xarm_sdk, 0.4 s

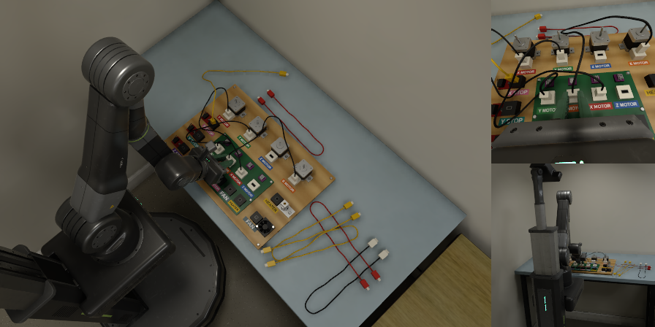R 448 -43 47, 67 -1 -74, -1 -100 1, 16. Base. Camera 230 -498 1237, 20 32 -93, 74 -67 -7
arm.set_servo_cartesian([447.8, -42.5, 46.9, 178.9, -42.3, 0.4])
arm.set_gripper_position(123)
base.move(0.0, 0.0, 0.0)

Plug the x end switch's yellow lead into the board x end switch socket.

arm.set_servo_cartesian([447.1, -42.7, 49.0, 179.0, -42.4, 0.4])
arm.set_gripper_position(231)
base.move(0.1, 0.0, 0.0)
